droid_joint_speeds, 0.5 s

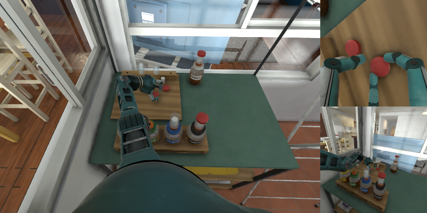R joints -10 46 40 -69 -75 -92, 673 -68 34, 20 -44 -87, -37 79 -48, 45, tips 0 -27 151, 28 16 152, -28 16 152. Torso joints 610. Base. Head -8 55. Camera 101 -10 714, 57 -8 -82, -14 -99 0

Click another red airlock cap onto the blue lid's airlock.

[-0.01, -0.16, 0.69, 0.09, -0.26, -0.48, 0.80, 0.000, 0.000, 0.000, 0.000, 0.000, 0.000, 0.000, 0.000, 0.000, 0.000, 0.000, 0.000, 0.000, 0.00, 0.00]
